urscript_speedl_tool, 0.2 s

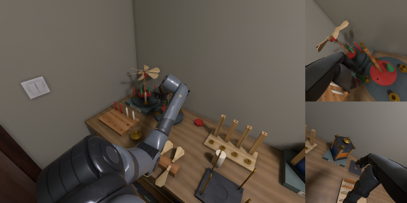R 554 322 0, 0 100 0, 81 0 59, 96, tips 17 -13 122, 29 106 123, 6 107 125, -18 107 121. L 53 497 684, 0 100 5, 42 5 -91, 1, tips 16 -33 123, 24 -56 125, 6 -45 65, -13 -42 58. Base. Head 54 36. Camera 1472, 0 59 81, 100 0 0

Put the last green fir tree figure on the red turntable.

speedl(in_tool([0.000, 0.000, 0.000, 0.00, 0.00, 0.00]), a=5) # right
rq_move(0) # right
set_thumb([0.000, 0.000, 0.000]) # right
set_index([0.000, 0.000, 0.000]) # right
set_middle([0.000, 0.000, 0.000]) # right
set_ring([0.000, 0.000, 0.000]) # right
speedl(in_tool([0.127, 0.015, 0.092, 0.00, 0.02, -0.24]), a=5) # left
rq_move(255) # left
set_thumb([0.000, 0.000, 0.000]) # left
set_index([0.000, 0.000, 0.000]) # left
set_middle([0.000, 0.000, 0.000]) # left
set_ring([0.000, 0.000, 0.000]) # left
set_base([0.000, 0.000, 0.00])
set_head([0.00, 0.00])
